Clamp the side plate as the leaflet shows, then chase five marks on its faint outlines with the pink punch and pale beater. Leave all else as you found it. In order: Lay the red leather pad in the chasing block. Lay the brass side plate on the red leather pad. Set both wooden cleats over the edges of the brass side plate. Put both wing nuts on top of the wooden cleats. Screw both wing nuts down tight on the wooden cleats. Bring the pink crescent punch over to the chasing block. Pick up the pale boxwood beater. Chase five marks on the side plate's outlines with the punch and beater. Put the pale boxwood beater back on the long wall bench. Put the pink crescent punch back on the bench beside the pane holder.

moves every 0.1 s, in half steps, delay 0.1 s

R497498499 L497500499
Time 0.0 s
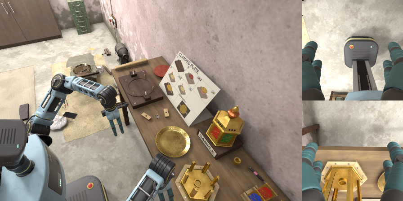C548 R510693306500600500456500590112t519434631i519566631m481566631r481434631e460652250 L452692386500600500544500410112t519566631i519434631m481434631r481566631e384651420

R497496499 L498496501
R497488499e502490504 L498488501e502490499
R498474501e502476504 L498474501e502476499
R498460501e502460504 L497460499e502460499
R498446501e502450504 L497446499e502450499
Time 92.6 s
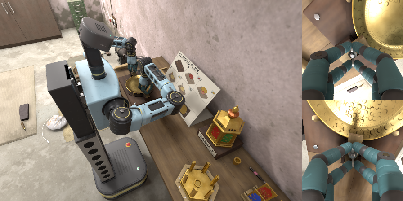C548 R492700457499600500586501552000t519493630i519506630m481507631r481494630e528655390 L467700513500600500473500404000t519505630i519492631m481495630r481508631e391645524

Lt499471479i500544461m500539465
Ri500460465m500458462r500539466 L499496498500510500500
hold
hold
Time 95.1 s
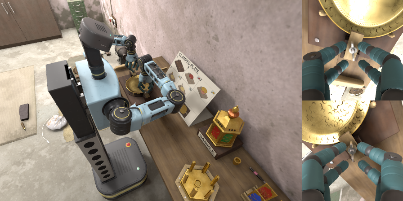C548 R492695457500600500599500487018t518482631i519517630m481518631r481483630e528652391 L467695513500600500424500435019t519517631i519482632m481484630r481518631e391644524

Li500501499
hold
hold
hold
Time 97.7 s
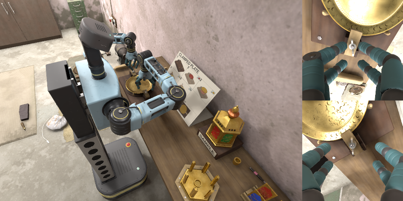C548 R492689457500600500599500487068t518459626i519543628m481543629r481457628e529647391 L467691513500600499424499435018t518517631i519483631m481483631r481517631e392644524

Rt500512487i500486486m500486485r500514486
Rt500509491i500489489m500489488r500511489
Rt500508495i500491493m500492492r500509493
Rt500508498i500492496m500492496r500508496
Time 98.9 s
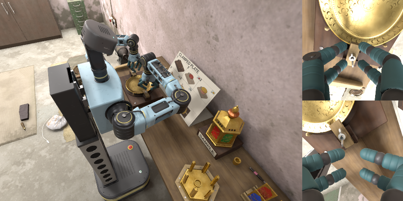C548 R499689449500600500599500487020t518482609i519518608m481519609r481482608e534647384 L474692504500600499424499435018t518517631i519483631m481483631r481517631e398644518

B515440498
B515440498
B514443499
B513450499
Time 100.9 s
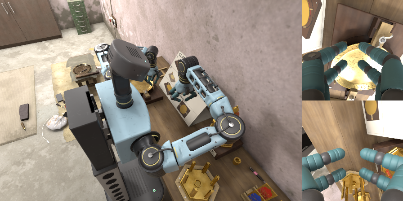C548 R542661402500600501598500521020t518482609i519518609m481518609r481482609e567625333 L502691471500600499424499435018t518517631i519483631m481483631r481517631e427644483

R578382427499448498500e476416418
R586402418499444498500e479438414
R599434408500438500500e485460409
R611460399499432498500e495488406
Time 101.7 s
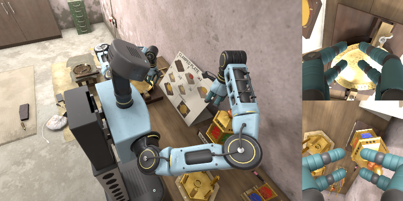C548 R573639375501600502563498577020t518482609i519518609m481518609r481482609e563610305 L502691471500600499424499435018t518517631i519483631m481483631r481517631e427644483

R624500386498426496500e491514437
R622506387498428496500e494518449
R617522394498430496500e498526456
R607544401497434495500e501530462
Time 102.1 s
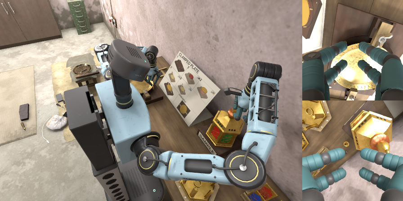C548 R593639358501600502528497596020t518482609i519518609m481518609r481482609e562612293 L502691471500600499424500435018t518517631i519483631m481483631r481517631e427644483

R594578415496440496500
R579606426496446496500
R569630436498452496500
R564644441498454496500
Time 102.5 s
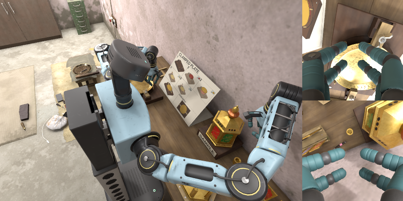C548 R608651345502600502495498600020t518482609i519518609m481518609r481482609e562618287 L502691471500600499424499435018t518517631i519483631m481483631r481517631e427644483

R561650443498456496500
R559652443498456496500
R557654444498456496500
R557654444498456496500
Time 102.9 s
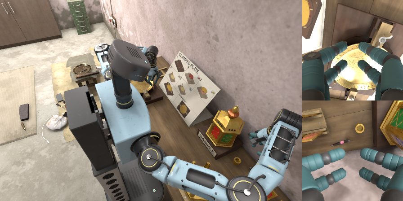C548 R618675337502600502471499596020t518482609i519518609m481518609r481482609e563629282 L502691471500600500424500435018t518517631i519483631m481483631r481517631e427644483

R557654444498456496500
R556646447498458496500e509544509
R541608461498468496500e507532510
hold
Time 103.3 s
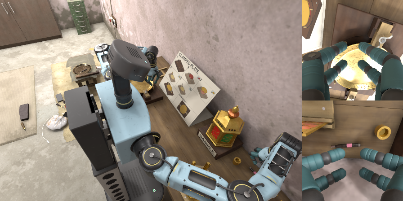C548 R627698328502600502449499586020t518482609i519518609m481518609r481482609e564637281 L502691470500600500424500435018t518517631i519483631m481483631r481517631e427644483

hold
hold
hold
hold
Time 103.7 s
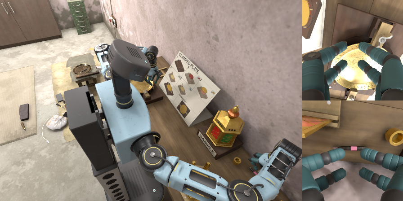C548 R629703327503600502445500583020t518482609i519518609m481518609r481482609e565639282 L502691471500600500424500435018t518517631i519483631m481483631r481517631e427644483

hold
R497500499
R496500500
hold
R496500502
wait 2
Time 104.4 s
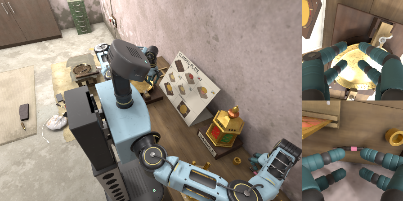C548 R629704327503600502445501583020t518482609i519518609m481518609r481482609e565639282 L502691471500600500424499435018t518517631i519483631m481483631r481517631e427644483

R510526502502502499500t500499500m500501500
R521552503
R530574503502504499500
R530578503
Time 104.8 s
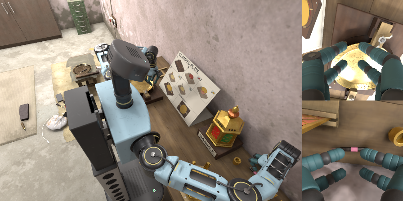C548 R631708327503600502445500584021t518481609i519518609m481519609r481482609e566641283 L502691471500600500424500435018t518517631i519483631m481483631r481517631e427644483

R523572502
R513560500
R504550500
R502544499
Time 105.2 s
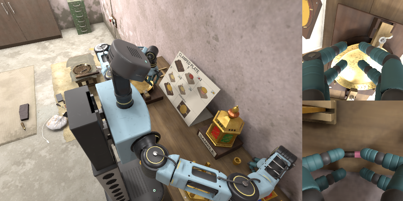C548 R635720328503600503446500584021t518481609i519518609m481519609r481482609e568646289 L502691471500600500424499435018t518517631i519483631m481483631r481517631e427644483

R500536500500502500500
R498526501
R491514500500500500500
R482504500500496500500
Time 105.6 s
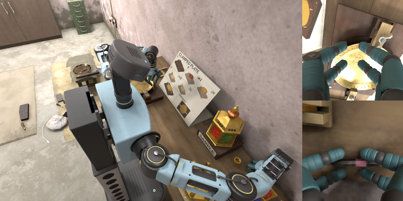C548 R635725328503600502447500585021t518481609i519518609m481519609r481482609e568649291 L502691471500600500424500435018t518517631i519483631m481483631r481517631e427644483

R476502501500494500500e495490485
R473500500502494499500
R473500500502494499500
R473500500500494500500
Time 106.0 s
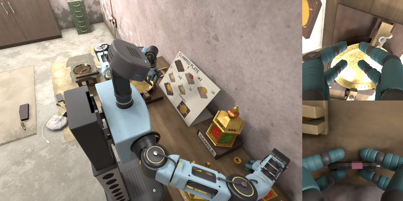C548 R632725328504600503445500583021t518481609i519518609m481519609r481482609e568648289 L502691471500600500424499435018t518517631i519483631m481483631r481517631e427644483

R473502500500494500500
R474498502500494500500
R483484502
R489466505
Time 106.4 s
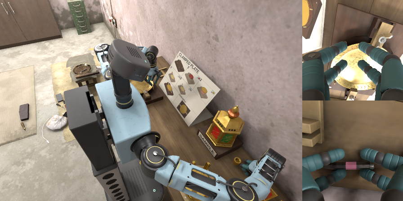C548 R628725328504600502442500581021t518481609i519518609m481519609r481482609e566647285 L502691471500600500424499435018t518517631i519483631m481483631r481517631e427644483

R490446516500502500500
R487438527501512502500
R487444527501546502500
R490460521502584504500
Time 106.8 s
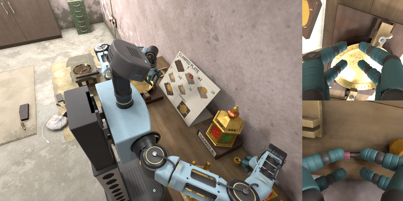C548 R626718331504600503444500583021t518481609i519518608m481519609r481482609e566645284 L502691470500600500424499435018t518517631i519483631m481483631r481517631e427644483

R495474512502614504500e505486509 Le504500503
R497484504500630504500e503488510
R500488496500638504500e505492511
R503490487500640504500e505496509
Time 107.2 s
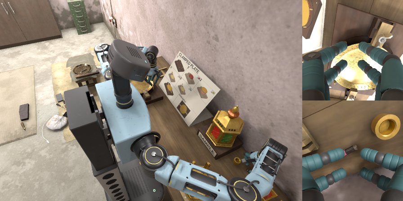C548 R626714333503600501501499600021t518481609i519518609m481519609r481482609e566643284 L502691471500600500424499435018t518517631i519483631m481483631r481517631e427644483

R506494481502642504500e503496505
R508496476502636504500
R506498481501602502500
hold
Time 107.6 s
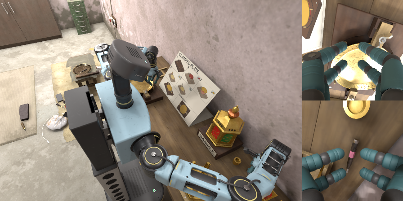C548 R627713330501600500570499572021t518481609i519518609m481519609r481482609e566642285 L502691471500600500424499435018t518517631i519483631m481483631r481517631e427644483

hold
hold
R499498498
hold
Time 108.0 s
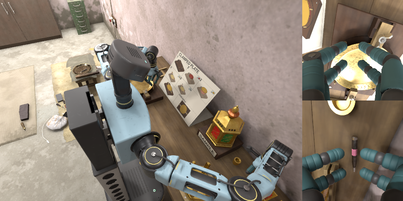C548 R627713329501600500581500559021t518481609i519518609m481519609r481482609e566642285 L502691471500600500424499435018t518517631i519483631m481483631r481517631e427644483

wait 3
R499498498
hold
hold
R505524493501508502500
R512550489501516502500
R514570488501516502500
R509570491500512500500
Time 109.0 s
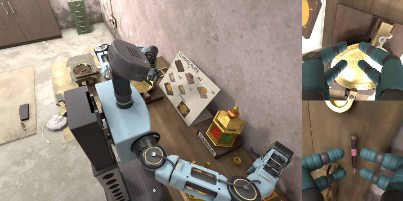C548 R628715328500600500583500556021t518481609i519518609m481519609r481482609e567643286 L502691471500600500424500435018t518517631i519483631m481483631r481517631e427644483

R502554495
R499536498
hold
hold
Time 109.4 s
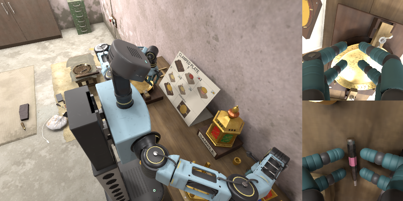C548 R630725328499600500585500552021t518481609i519518609m481519609r481482609e568647288 L502691471500600500424499435018t518517631i519483631m481483631r481517631e427644483

hold
Rt500505500i500496500m500495500r500504500
hold
Rt500505500i500496500r500504500
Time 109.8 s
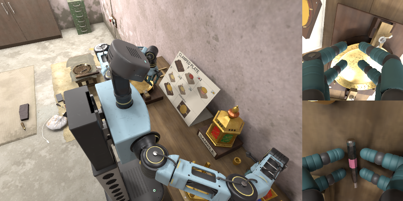C548 R630726328500600500586500552020t518482609i519518609m481518609r481482609e568648289 L502691471500600500424500435018t518517631i519483631m481483631r481517631e427644483

Rt500505501i500496501m500496501r500504501
Rt500504501i500496501m500496501r500504501
Rt500505501i500496501m500496501r500504501
Rt500501500i500499500m500499500r500501500
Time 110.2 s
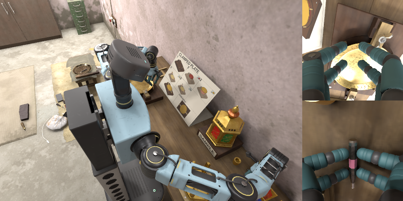C548 R630726328500600500586500552009t518488609i519513609m481513609r481487609e568648289 L502691471500600500424500435018t518517631i519483631m481483631r481517631e427644483

Rt500502498i500497497m500497497r500503497
Rt500503496i500493495m500494495r500506495
Rt500505496i500492494m500492494r500508494
hold
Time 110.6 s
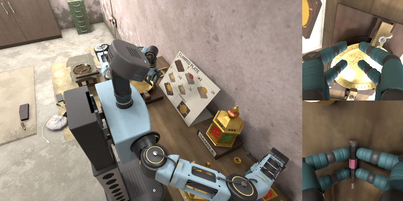C548 R630726328500600500586500552007t518489609i519512609m481512609r481488609e568648289 L502691471500600500424499435018t518517631i519483631m481483631r481517631e427644483

Ri500493496
Rm500494496r500506496
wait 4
R499494498
R499486498
R499476498
R497464499
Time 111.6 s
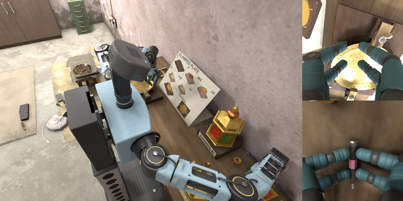C548 R630725328500600500586500552006t518490608i519512608m481511608r481489608e568648289 L502691471500600500424499435018t518517631i519483631m481483631r481517631e427644483

R497452499e499478494
R497444499e499474494
R497454499
hold
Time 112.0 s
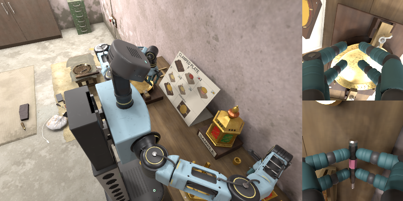C548 R630718328500600500586500552006t518490608i519512608m481511608r481489608e567645287 L502691471500600500424499435018t518517631i519483631m481483631r481517631e427644483

hold
hold
hold
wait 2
Re500514500 Le503498501
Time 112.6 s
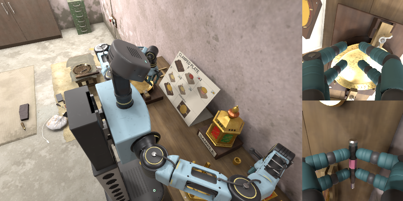C548 R630716327500600500586500552006t518490608i519512608m481511608r481489608e567643286 L502691471500600500424499435018t518517631i519483631m481483631r481517631e427644483

R494494501500502500500 L502500508499494498500t500506500i500494500m500494500r500506500
R468470503502510499500e485508470 L515500548501464493500t500518500i500482500m500482500r500518500
R437442507503518496500e470490441 L533500593504428487500t500518500i500481500m500482500r500518500
R411418511504526496500 L545498630504402482500i500486500
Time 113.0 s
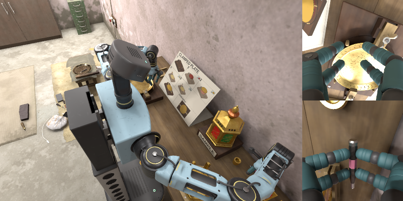C548 R627714328500600500587500550006t518490608i519512608m481511608r481489608e566644285 L503691474501600500430501429037t518527632i519474631m481474631r481526631e427644483

R399408513504530496500 L552498647503388479500
R396406512504532496500 L553498655501384475500
R396406512504532496500 L555500654498384474500
R396406512505532497500 L553504646495388473500
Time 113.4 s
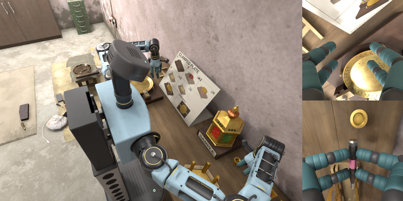C548 R612700330504600503593495535006t518490608i519512608m481511608r481489608e560641273 L512691497511599504483506402055t518536631i519465631m481465631r481536631e429643484

R394406511505530497500 L548510630495398473500
R394406511505530497500 L533526596496424479500
R394408511506532499500 L518538558499450485500
R394412516508532498500 L507534528500474491500
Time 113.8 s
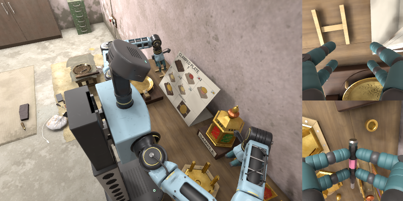C548 R596685332508600505598492519006t518490608i519512608m481511608r481489608e553639265 L519694516520598508534501406055t518536631i519464631m481464631r481536631e435643486

R395418522508532498500
R396432534508532498500
R397446550508534498500e507472510 L500502500502498499500
R399466567508536498500 L499500498
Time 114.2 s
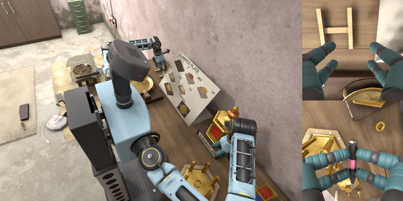C548 R580672336511599508599489501006t518490608i519512608m481511608r481489608e549637262 L520697519522597510541500409055t518536631i519464631m481464631r481536631e436643487

R400480582510538497500
R400492591510538497500
R400496595511538499500
R399500598513538498500
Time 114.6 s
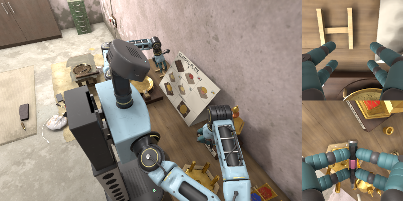C548 R565669349515598509597487480006t518490608i519512608m481511608r481489608e554632267 L520698519522597510542500409055t518536631i519464631m481464631r481536631e436643487

R399500598513538500500t500504498i500492495e551446602
R401502597513538500500
R407506596513538500500
R422518593513536500500
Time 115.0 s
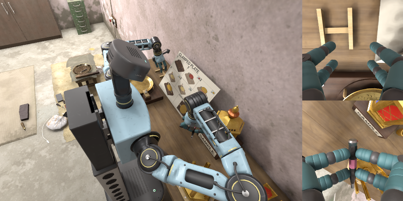C548 R550669365519598512591488459006t518489608i519512608m481511608r481489608e562624283 L520698519522597510542500409055t518536631i519464631m481464631r481536631e436643486

R441530592513534500500
R465548587513530500500
R487562585513528500500
R503574581513526500500
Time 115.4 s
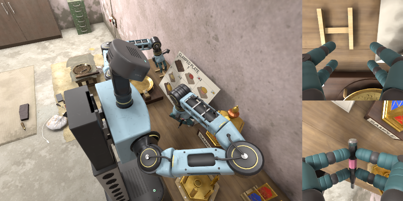C548 R541674379522597514581490443006t518489609i519512608m481511608r481489608e567618303 L520698519522597510542500409055t518536631i519464631m481464631r481536631e436643486

R515580578511524499500
R517576570511522499500e526608574
R517568561509520500500e526662565
R516562555509520500500e518684554 Le502500499
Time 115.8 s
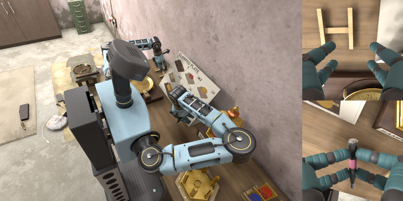C548 R543686392524596516573493432006t518489609i519512608m481511608r481489608e569623317 L520698519522597510542500409055t518536631i519464631m481464631r481536631e436643486

R518568558511522499500e499670547
R519576564511522499500e482650549
R521584572511524499500e472630550
R522584574511524499500e464614548
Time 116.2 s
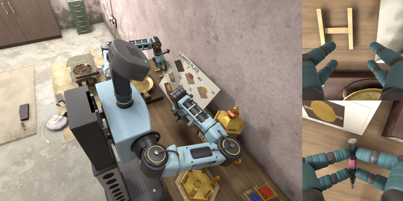C548 R546697402525595518565497424006t518489609i519512608m481511608r481489608e571650325 L520698519522597510542500409055t518536631i519464631m481464631r481536631e436643486

R516564555508518498500e470582533
R508538529
hold
hold
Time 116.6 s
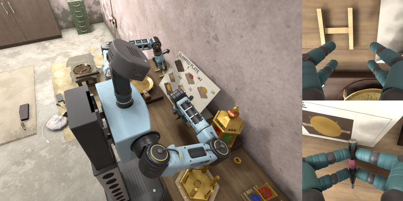C548 R549706410527594518558499418006t518489609i519512608m481511608r481489608e566665331 L520698519522597510542500409055t518536631i519464631m481464631r481536631e436643486

hold
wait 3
L497498499
hold
hold
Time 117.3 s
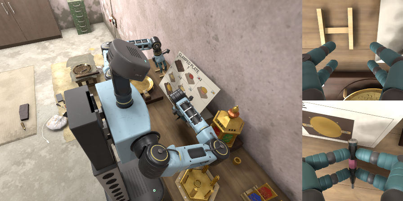C548 R549707411528594519558499418006t518489609i519512608m481511608r481489608e566666332 L520698519522597510542500409055t518536631i519464631m481464631r481536631e436643486

hold
hold
B497504500
B490511500
B483520500
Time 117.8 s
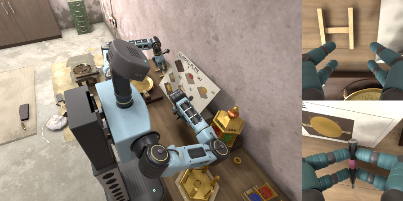C548 R549707411527594519558500418006t518489609i519512608m481511608r481489608e565666332 L520698519522597510542500409055t518536631i519464631m481464631r481536631e435643487

B476527500
B469534500
B464540500
B460545501
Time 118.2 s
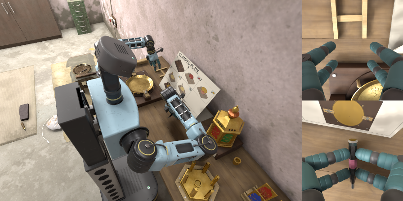C548 R535707417528594519558500418006t518489609i519512608m481511608r481489608e552666338 L506698525522597510542500409055t518536631i519464631m481464631r481536631e422643492

B457548501
Rt500505496m500494497r500506497 B455550500
B455551500
B456550500
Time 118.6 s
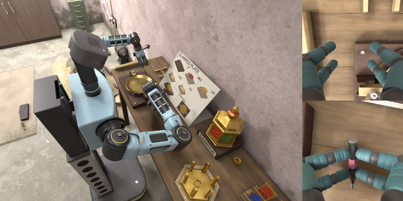C548 R510707428528594519558499418006t518489608i519512608m481511608r481489608e527666349 L481698536522597510542500409055t518536631i519464631m481464631r481536631e397643503

B458548500
B461544500
B465539501
B471533501
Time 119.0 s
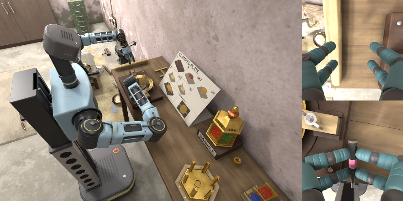C548 R485707439528594519558499418006t519490608i519512608m481511609r481489609e502666360 L456698547522597510542500409055t518536631i519464631m481464631r481536631e372643514

B477526500
B484518500
B491509500
hold
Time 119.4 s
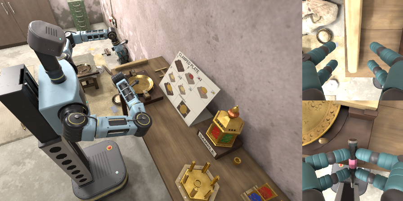C548 R471707445528594519558499418006t519490608i519512608m481511609r481489609e488666366 L441698554522597510542500409055t518536631i519464631m481464631r481536631e358643521

hold
hold
hold
hold
